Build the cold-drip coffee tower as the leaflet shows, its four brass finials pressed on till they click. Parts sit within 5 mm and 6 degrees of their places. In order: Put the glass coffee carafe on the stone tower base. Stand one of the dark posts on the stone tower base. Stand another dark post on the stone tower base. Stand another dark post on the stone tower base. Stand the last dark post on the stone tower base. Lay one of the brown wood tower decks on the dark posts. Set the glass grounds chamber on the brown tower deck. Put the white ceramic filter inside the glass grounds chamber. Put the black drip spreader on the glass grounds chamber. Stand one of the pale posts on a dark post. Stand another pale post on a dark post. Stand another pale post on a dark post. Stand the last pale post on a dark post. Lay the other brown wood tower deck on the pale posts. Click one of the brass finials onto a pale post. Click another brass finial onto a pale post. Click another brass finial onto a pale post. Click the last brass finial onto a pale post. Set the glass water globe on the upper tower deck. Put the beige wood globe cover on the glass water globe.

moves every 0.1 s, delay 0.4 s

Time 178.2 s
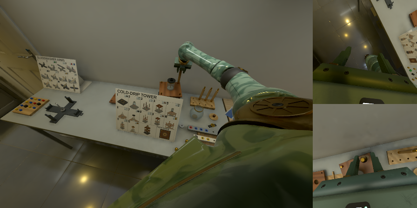C549 R543606424508588546598501480034e574561336 L373549231477593530581500559077e383533152 E464549

R526498493
R536508490499499500500
R543513488
R545515487
R546516487
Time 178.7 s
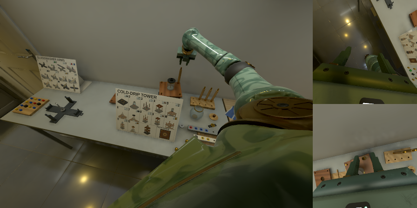C549 R546591423508588546598501480035e577555336 L373549231478593530581500559077e383533152 E464549

R547516487500500499500
R546516487500499499500
R543520488
R539527489
R531534491
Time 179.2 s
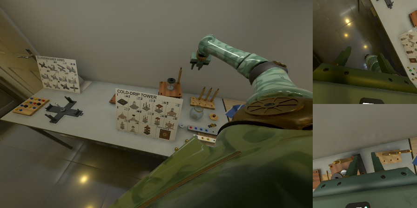C549 R568598417508588546598501481037e595550326 L373549231478593530581500559077e383533152 E464549

R520538494
R510534497
R503526499
R501515499
R500506499
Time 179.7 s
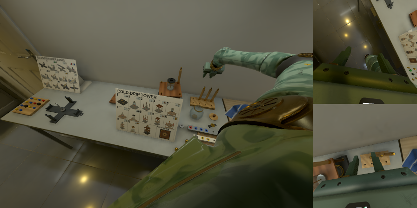C549 R590612411508588546598500482037e603541319 L373549231478593530581500559077e383533152 E464549

hold
hold
R499508500
R499517500
R499524500
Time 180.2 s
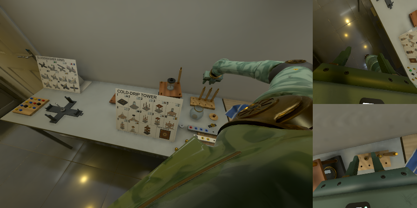C549 R593624411508588546598500482037e602546320 L373549231478593530581500559077e383533152 E464549

R500527500
R500527499
R500523499
R500517499e494509503
R500511500
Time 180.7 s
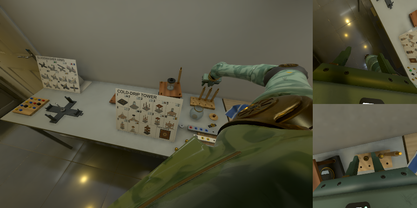C549 R593630411508588546598500482037e600551321 L373549231478593530581500559077e383533152 E464549

R500504500
hold
hold
R500500500500500500463
hold
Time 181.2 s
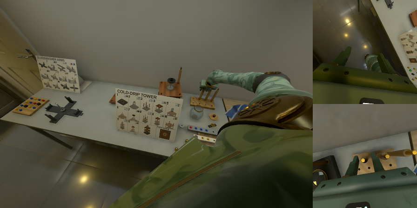C549 R593641410508588546598500482037e597558322 L373549231478593530581500559077e383533152 E464549

hold
hold
hold
hold
R500490500
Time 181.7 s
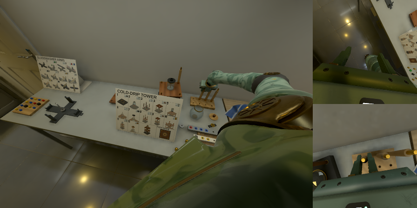C549 R593642410509588546598500482017e597558322 L373549231477593530581500559077e383533152 E464549

R499479500
R497465499
R492457496500499500500
R482455493500497500500
R471459489500495500500
R463464486499494500500
R459469485499494501500
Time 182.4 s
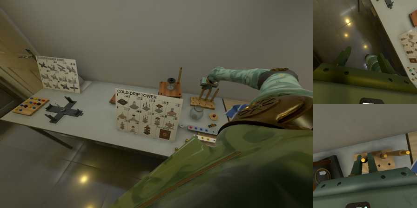C549 R592633410509588546598500482016e600552321 L373549231477593530581500559077e383533152 E464549

R457471485500494501500
R457471485500493500500
R456471487500493500500
R456470490500493501500
R457470494500493501500
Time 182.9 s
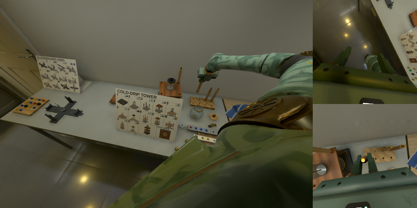C549 R576613404505588547599500490016e605539318 L373549231477593530581500559077e383533152 E464549

R458469499500493500500
R458468505500493500500
R459467510500493500500
R461468515500493500500
R463469520500493500500
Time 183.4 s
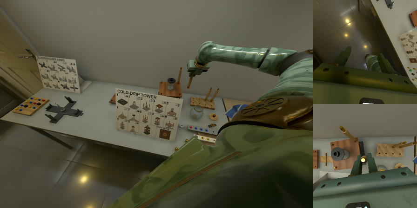C549 R553597398499588547600500503016e603540320 L373549231477593530581500559077e383533152 E464549

R465470525501493500500
R467471528501493500500
R467477531501493500500
R467485532501493500500
R471499529501494500500
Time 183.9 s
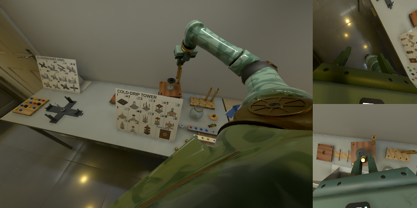C549 R531579404492589545599500516016e586553332 L373549231477593530581500559077e383533152 E464549

R476514524501496500500
R483531518501497500500
R490544512501498500500
R496549507501499500500
R500547503
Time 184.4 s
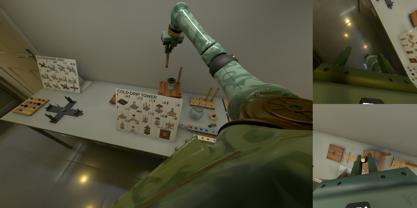C549 R513570420486589544596501529016e559551342 L373549231477593530581500559077e383533152 E464549

R501536501501500500500
R501523500
R502511500
R501504499
hold
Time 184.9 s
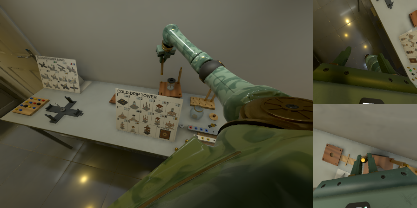C549 R507591426484589544594500533016e553558341 L373549231478593530581500559077e383533152 E464549

hold
hold
hold
R501499500
R502499500
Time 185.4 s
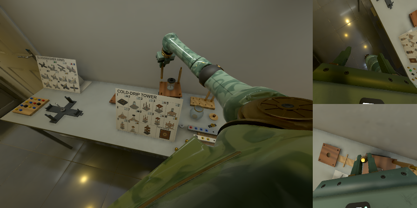C549 R507597426484588544594500533016e553561341 L373549231478593530581500559077e383533152 E464549

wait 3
R500507499
R500514498
R500516498
R501514499
R500511499
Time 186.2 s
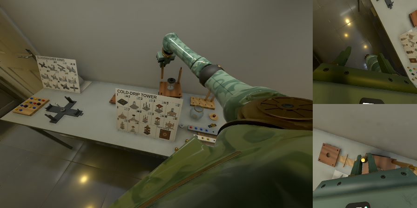C549 R507597426484588544594500533017e553561341 L373549231478593530581500559077e383533152 E464549

R500510499
R500509500
R500509500
R500505499
hold
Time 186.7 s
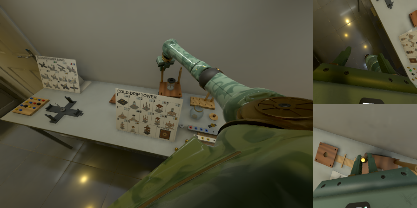C549 R508605425484588544594500533017e554564340 L373549231478593530581500559077e383533152 E464549

hold
R500500500
hold
hold
hold
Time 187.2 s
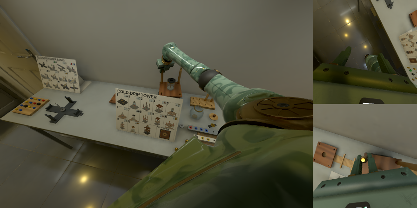C549 R507608425484588544594500533017e554566339 L373549231478593530581500559077e383533152 E464549

hold
R501500500500500500517
hold
hold
hold
R500494499
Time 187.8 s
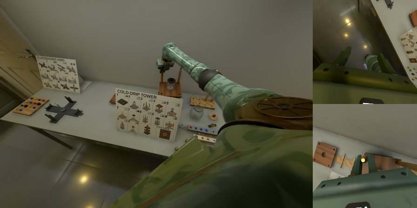C549 R507608425484588544594500533017e553565339 L373549231478593530581500559077e383533152 E464549

R500484500e503492503
R500471500
R501458500
R505455499500501500500
R513461497500503500500
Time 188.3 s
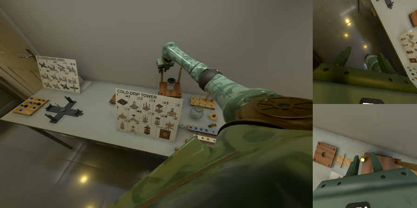C549 R508607425485588544594500533034e554565339 L373549231478593530581500559077e383533152 E464549

R525475495500506500503
R537490493500508500500
R547502492500510500500
R552509491499512500500
R553512490499512500500
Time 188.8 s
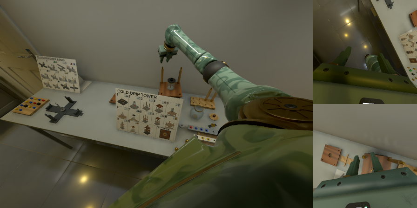C549 R512586425486588545595500530034e557558341 L373549231478593530581500559077e383533152 E464549

R553513489500512500500
R553513489500512500500
R553512490499513500500
R553512490499513500500
R554513490500512500500
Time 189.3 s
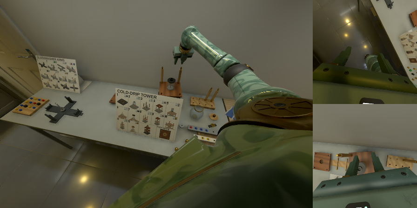C549 R538589420495588547600500510037e576558336 L373549231478593530581500559077e383533152 E464549

R553513489500512500500
R553512489500512500500
R553512489500512500500
R553512489499512500500
R551516489499512500500
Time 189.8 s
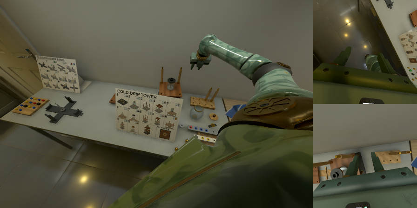C549 R567597415506588547599500486037e595551326 L373549231478593530581500559077e383533152 E464549

R548523490500511500500
R539531492500509500500
R527538495500506499500
R514537497500504499500
R505529498
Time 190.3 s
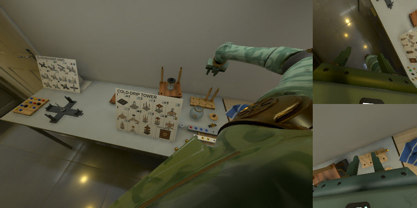C549 R595605409517588544593501464037e604538318 L373549231478593530581500559077e383533152 E464549

R501517499500500500500
R500506499
hold
hold
hold
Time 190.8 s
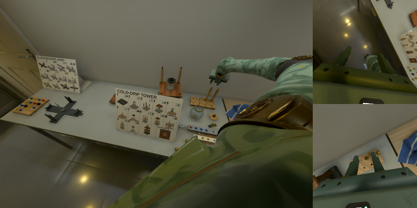C549 R606622407521588542590500456037e604543319 L373549231478593530581500559077e383533152 E464549

hold
R499509500
R499518500
R500525501
R500527500
R500527500
R500524499
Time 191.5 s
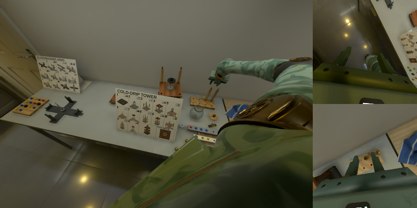C549 R605624407521588542590500456037e603545319 L373549231477593530581500559077e383533152 E464549

R500517499
R500511500
R500505500
hold
hold
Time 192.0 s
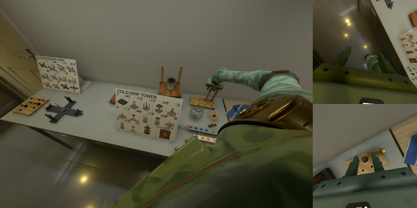C549 R605638407520588542590500456037e599556320 L373549231478593530581500559077e383533152 E464549

R500500500500500500463
hold
hold
hold
R500499500
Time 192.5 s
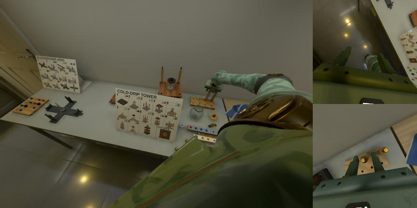C549 R605641407521588542590500456037e598558321 L373549231477593530581500559077e383533152 E464549

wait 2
R500489500
R499478499
R494468498500498500500
R485464496500495500500
R472465493499490500500
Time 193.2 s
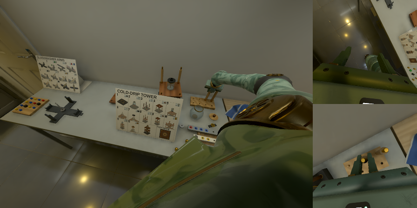C549 R605641407521588542590500456017e598558320 L373549231477593530581500559077e383533152 E464549

R461468491499486500500
R455470489500485501500
R453470489500484501500
R453470489500484500500
R453470488499484500500
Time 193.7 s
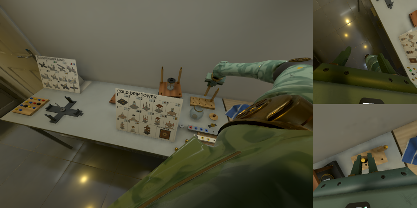C549 R596624405517588544594499466017e603544319 L373549231477593530581500559077e383533152 E464549

R453470488499484501500
R453471489500483501500e501500499
R453470489500483500500e500503500
R454470489500484500500e498506503
R457474489500485500500e497511505
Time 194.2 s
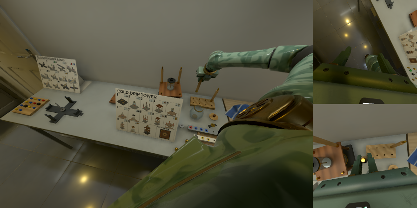C549 R572608399503588547600499494017e605532317 L373549231477593530581500559077e383533152 E464549

R461478491500487501500
R471491493500490501500
R481505495500493500500
R490514497
R496517499500499500500
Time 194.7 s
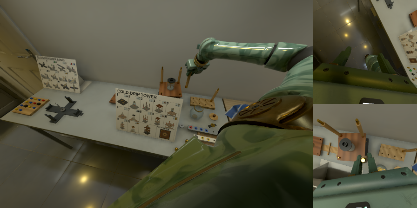C549 R547593393489588546597500524017e605534317 L373549231477593530581500559077e383533152 E464549

R499511500
hold
R501500499
hold
hold
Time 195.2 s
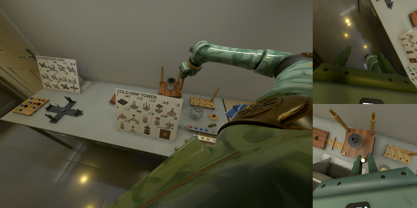C549 R540597391485588544595500532017e603541320 L373549231478593530581500559077e383533152 E464549

R500506498
R501513497
R501516498
R500514499
R500512500
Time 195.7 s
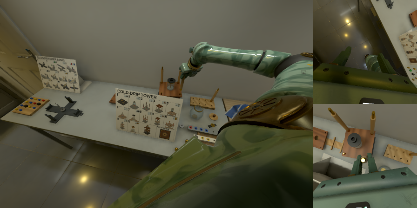C549 R540598391485588544595500532017e603541320 L373549231477593530581500559077e383533152 E464549

R501511500
R500510499
R500509499
R500506500
hold
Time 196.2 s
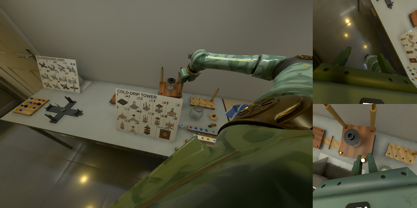C549 R540606391485588544595500532017e603543320 L373549231477593530581500559077e383533152 E464549

R500500499
hold
hold
R500500500500500501517
hold
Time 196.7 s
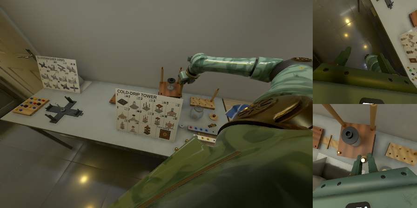C549 R540609391485588545595500532017e602545320 L373549231477593530581500559077e383533152 E464549

hold
hold
R500494500
R500484500
R500472499
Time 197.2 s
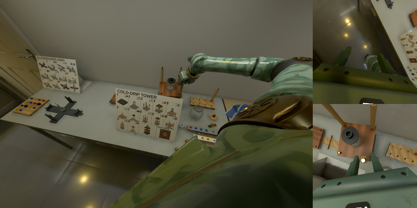C549 R540609391485588545595500532034e602544320 L373549231477593530581500559077e383533152 E464549

R501461500
R506463501500501500500
R513473502500504500500
R525488504499508500503
R539501507499511500500
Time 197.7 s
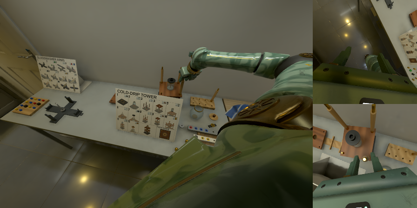C549 R540600390484588545595500532034e603541320 L373549231477593530581500559077e383533152 E464549

R548510509500513500500
R553511509500515500500
R555512509500516500500
R556512509500516499500e503491493
R556512509500516499500e503498495
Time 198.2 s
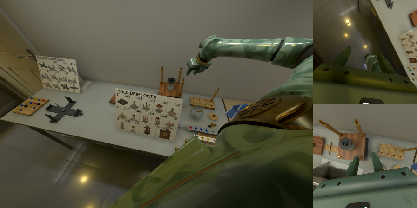C549 R554592393490588546598501519037e606530316 L373549231478593530581500559077e383533152 E464549

R555512509500517500500e502500497
R555512509500517500500
R555512509500516500500
R553516509500515500500
R550522508500515499500
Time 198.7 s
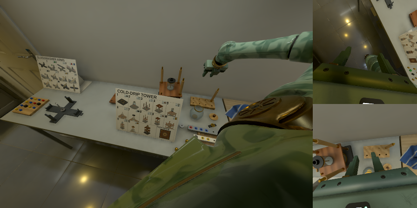C549 R584599398505588547599501489037e608523312 L373549231478593530581500559077e383533152 E464549

R541530506500512499500
R527538504500508500500
R515538502500505500500
R506530500
R500518500
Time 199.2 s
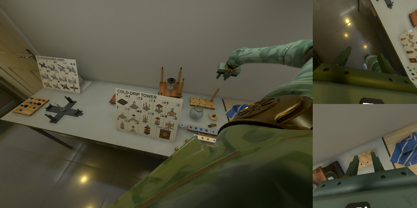C549 R612608403518589543592501461037e607528314 L373549231478593530581500559077e383533152 E464549

R499508500
hold
hold
hold
hold
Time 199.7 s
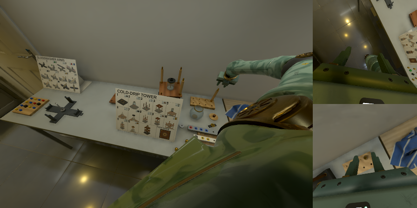C549 R618623404520589542590501456037e605540317 L373549231478593530581500559077e383533152 E464549

R499508501
R499517501
R500524501
R500526501
R500526500
R500523499
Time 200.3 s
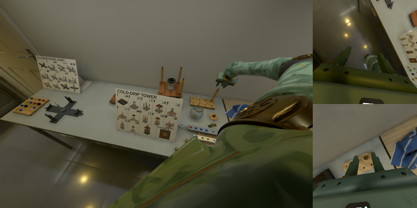C549 R617626405520589542590501456037e605541318 L373549231477593530581500559077e383533152 E464549

R500517499
R500511500
R500505500
R500501500
hold
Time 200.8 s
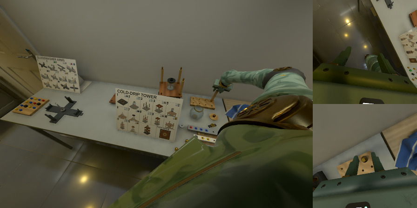C549 R617639405520589542590501456037e601552320 L373549231478593530581500559077e383533152 E464549

R500499500500500500463
hold
hold
hold
hold
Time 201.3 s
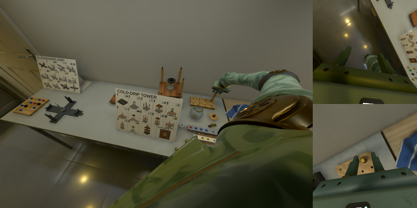C549 R617641405520589542590501456036e600555320 L373549231477593530581500559077e383533152 E464549

hold
R500489499
R499477499
R495464497500499500500
R487457494500498500500
R475461488500496500500
R463469482500494500500
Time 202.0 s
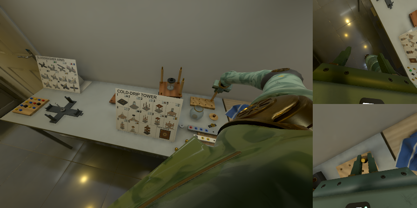C549 R617638405520588542590500456017e601553320 L373549231477593530581500559077e383533152 E464549

R455476478500492500500
R451481476499491501500
R450484476499491501500
R450485477500491501500
R450484477500491500500
